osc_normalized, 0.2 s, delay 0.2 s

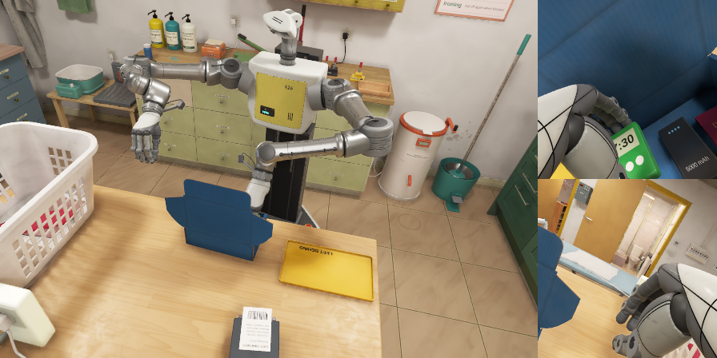R 673 -241 257, 35 23 -91, 92 10 38, 14, tips 16 36 134, 25 65 135, 6 66 136, -11 66 131. L 654 92 99, 0 -5 -100, -100 -10 0, 71, tips 12 -8 134, 25 -94 135, 7 -95 135, -11 -95 132. Base. Camera 1405 398 927, -74 -24 -63, -36 93 7

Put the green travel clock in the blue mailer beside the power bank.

[-0.001, 0.002, 0.001, 0.000, 0.000, 0.000, 0.74, 0.000, 0.000, 0.000, 0.000, 0.000, 0.000, 0.000, 0.000, 0.000, 0.000, 0.000, 0.000, -0.001, 0.002, -0.146, 0.000, 0.000, 0.000, -0.08, 0.000, 0.000, 0.000, 0.000, 0.000, 0.000, 0.000, 0.000, 0.000, 0.000, 0.000, 0.000, 0.000, 0.000, 0.000]
